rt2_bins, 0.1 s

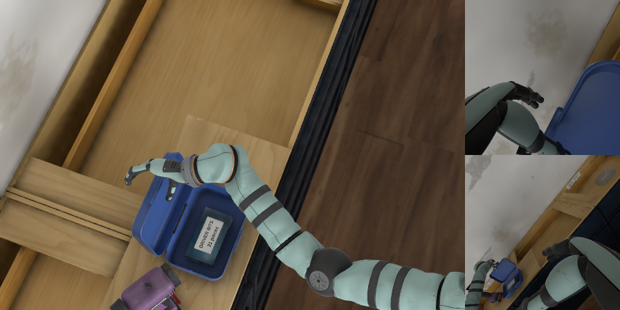R 437 -106 516, -24 97 -10, 89 18 -42, 81, tips 13 -10 103, 18 89 104, 3 90 105. L 562 676 323, -5 53 -85, -65 -66 -37, 78, tips 13 6 104, 18 -84 105, 3 -84 105. Camera -63 737 1836, 38 -15 -91, -41 -91 -2

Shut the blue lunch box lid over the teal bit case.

0 128 128 128 128 128 128 0 128 128 128 128 128 128 128 128 128 128 127 118 129 125 128 8 128 128 128 128 128 128 128 128 128
